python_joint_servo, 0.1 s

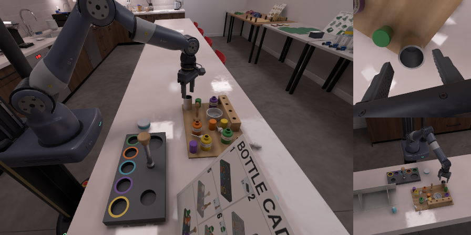R joints -20 54 57 0 69 58, 605 193 103, -1 -1 -100, -62 -78 1, 62. Torso joints 565. Base. Camera 527 -490 508, 2 77 -63, 100 -6 -4
arm.servo_j([-0.341, 0.943, 1.001, -0.002, 1.207, 1.012])
arm.gripper.move(0.062)
torso.move(0.565)
base.move(0.000, 0.000, 0.000)

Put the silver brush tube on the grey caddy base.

arm.servo_j([-0.341, 0.948, 1.011, 0.000, 1.187, 1.011])
